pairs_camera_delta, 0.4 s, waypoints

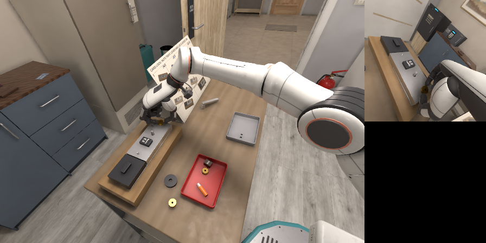R -93 7 718, 6 70 71, -100 10 -1, 16, tips 24 40 155, 25 93 156, 9 62 105, -14 57 94, -30 55 84. Base. Camera 581, -7 -71 -70

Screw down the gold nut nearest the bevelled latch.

position x=+0 y=+1 z=+0 rotation rx=-0.3 ry=+0.3 rz=-0.2 grip=-5 thumb thumb_x=+0 thumb_y=+5 thumb_z=-1 index index_x=+0 index_y=-5 index_z=+0 middle middle_x=+0 middle_y=+0 middle_z=+0 little little_x=+0 little_y=+0 little_z=+0 | base forward=+0 left=+0 turn_left=+0.0
